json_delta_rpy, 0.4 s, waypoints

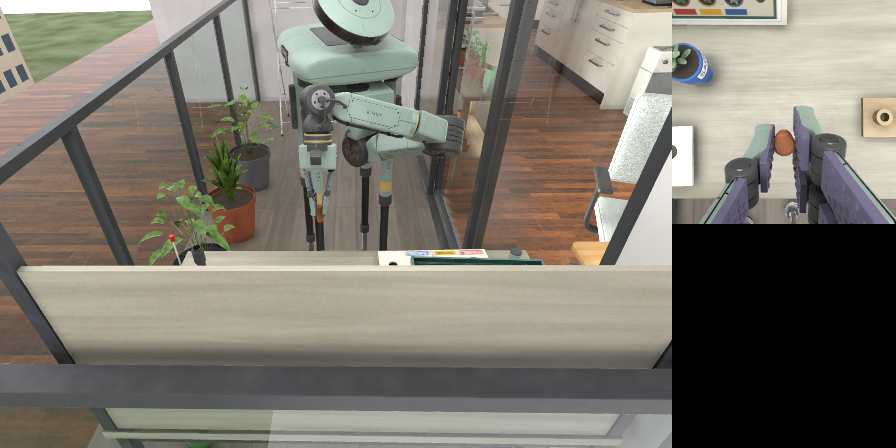R 619 -244 241, 34 -11 -93, -29 -96 0, 12. Base. Camera 1439 -415 807, -78 20 -59, 27 96 -3

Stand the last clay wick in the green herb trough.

{"arm": {"position": {"x": 52.7, "y": 140.0, "z": -30.8}, "rotation": {"roll": 0.3, "pitch": 0.0, "yaw": 7.8}, "grip": 0.00}}
